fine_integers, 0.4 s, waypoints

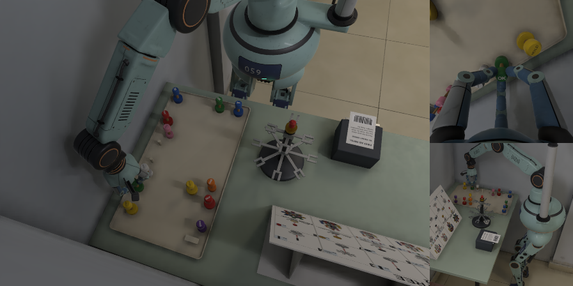R 578 -246 852, -5 -3 -100, 38 -93 0, 17, tips 0 -16 146, 15 9 146, -15 8 146. Base. Camera 770 129 1677, -41 -20 -89, -32 95 -7
57764,-24598,85160,30673,6005,-847,1725,0,-1593,14640,1472,884,14637,-1458,829,14585,0,0,0

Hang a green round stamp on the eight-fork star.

55800,-12500,93341,30833,5422,-857,276,0,-682,14205,234,187,13987,-329,170,13970,-2,0,4
